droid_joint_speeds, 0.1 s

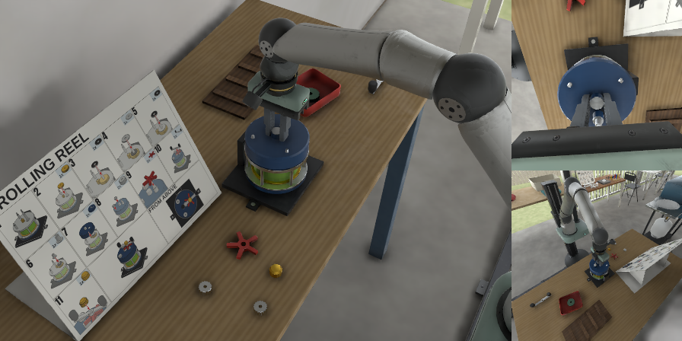R joints -5 35 -18 77 11 70 77, 630 -65 139, 0 0 -100, 100 0 0, 21. Torso joints 432. Camera 195 784 1056, 34 -59 -74, -87 -50 1

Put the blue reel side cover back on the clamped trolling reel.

[0.00, 0.01, 0.00, 0.00, 0.00, -0.01, 0.00, 1.00, 0.000]
